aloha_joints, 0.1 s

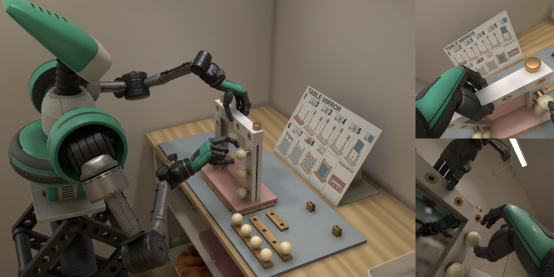R joints 19 33 -58 118 -85 -76 89, 489 -114 239, 94 -26 -23, 23 -5 97, 46, tips 15 16 124, 23 77 126, 6 78 126, -10 41 64, -22 39 57. L joints 76 21 -55 96 44 -91 61, 565 -1 300, 0 -19 -98, -100 -1 0, 31, tips 15 -24 124, 21 -69 125, 4 -70 125, -13 -70 122, -27 -69 109. Torso joints 264. Base. Camera -106 -1275 1026, 35 80 -49, 91 -41 -2
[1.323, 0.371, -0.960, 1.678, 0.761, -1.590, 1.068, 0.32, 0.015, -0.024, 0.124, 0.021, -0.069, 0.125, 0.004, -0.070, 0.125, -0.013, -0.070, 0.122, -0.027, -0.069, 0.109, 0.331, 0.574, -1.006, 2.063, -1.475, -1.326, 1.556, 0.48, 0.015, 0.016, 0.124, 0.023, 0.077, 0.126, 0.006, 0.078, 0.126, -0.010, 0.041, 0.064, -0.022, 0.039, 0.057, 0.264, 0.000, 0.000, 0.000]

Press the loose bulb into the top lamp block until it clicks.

[1.323, 0.370, -0.961, 1.677, 0.759, -1.591, 1.071, 0.16, 0.017, -0.049, 0.117, 0.021, -0.057, 0.122, 0.004, -0.064, 0.123, -0.013, -0.066, 0.121, -0.027, -0.066, 0.108, 0.344, 0.572, -0.988, 2.085, -1.448, -1.312, 1.525, 0.48, 0.015, 0.017, 0.124, 0.023, 0.077, 0.126, 0.006, 0.078, 0.125, -0.010, 0.041, 0.065, -0.022, 0.039, 0.058, 0.264, 0.000, 0.000, 0.000]
